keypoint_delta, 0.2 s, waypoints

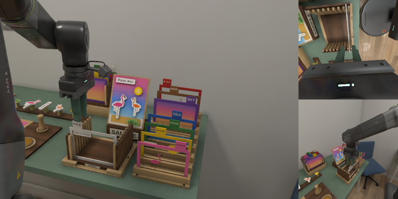R -185 345 657, 0 100 0, -26 0 -96, 22. Camera 518, 2 40 92, 100 -4 0

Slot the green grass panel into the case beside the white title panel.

R544477501501501501501500501
